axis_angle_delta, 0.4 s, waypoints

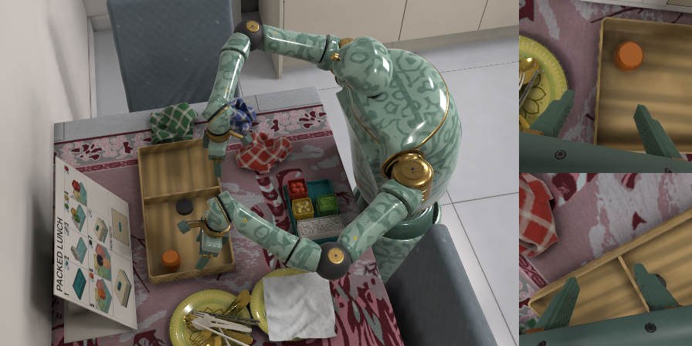R 583 -74 119, 4 3 -100, 35 94 5, 69. L 703 207 116, 35 -8 -93, -23 -97 -1, 76. Base. Camera 768 1131 1629, -15 -60 -79, -97 26 -1

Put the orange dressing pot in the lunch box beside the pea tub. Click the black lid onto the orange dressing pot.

right position: 3.2 1.2 -0.9; rotation: 0.17 0.16 -0.97 20.1
left position: 1.4 -1.1 -0.5; rotation: -0.07 -0.71 0.70 0.6
base: 0.0 0.0 0.0
